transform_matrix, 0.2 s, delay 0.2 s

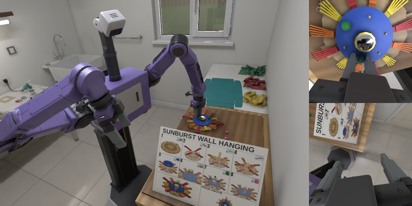R 395 -244 405, 24 20 -95, 64 -77 0, 94. L 307 419 52, 0 0 -100, -27 -96 0, 23. Base. Camera 801 -499 791, -60 61 -52, 75 65 -9
right matrix: 0.729 0.642 0.237 0.395 0.611 -0.767 0.198 -0.244 0.309 0.000 -0.951 0.405; gripper: 0.094
left matrix: 0.963 -0.271 0.001 0.307 -0.271 -0.963 -0.002 0.419 0.001 0.002 -1.000 0.052; gripper: 0.023
base: 0.000 0.000 0.000

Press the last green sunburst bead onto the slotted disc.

right matrix: 0.729 0.642 0.236 0.395 0.610 -0.767 0.199 -0.244 0.309 -0.001 -0.951 0.405
left matrix: 0.941 -0.340 -0.006 0.324 -0.340 -0.941 0.000 0.395 -0.006 0.003 -1.000 0.077; gripper: 0.028
